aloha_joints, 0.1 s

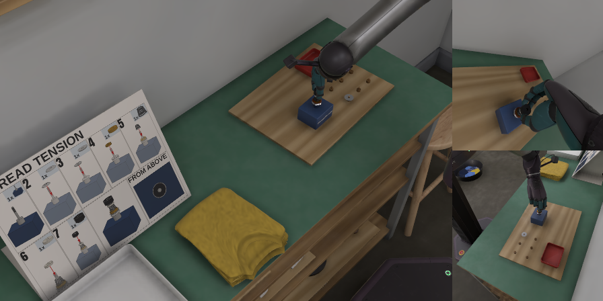R joints 27 69 53 104 70 -72 -48, 551 19 111, 0 0 -100, 64 -77 0, 15, tips 12 30 124, 23 60 124, 6 60 125, -10 43 56, -22 42 50. Torso joints 802. Base. Camera -57 991 1186, 45 -46 -76, -72 -69 0
[0.469, 1.208, 0.918, 1.822, 1.227, -1.252, -0.831, 0.15, 0.012, 0.030, 0.124, 0.023, 0.060, 0.124, 0.006, 0.060, 0.125, -0.010, 0.043, 0.056, -0.022, 0.042, 0.050, 0.802, 0.000, 0.000, 0.000]

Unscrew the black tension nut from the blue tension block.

[0.627, 1.144, 0.876, 1.957, 0.915, -0.861, -1.172, 0.00, 0.017, 0.052, 0.117, 0.022, 0.052, 0.121, 0.005, 0.049, 0.120, -0.011, 0.043, 0.056, -0.022, 0.042, 0.050, 0.802, 0.000, 0.000, 0.000]
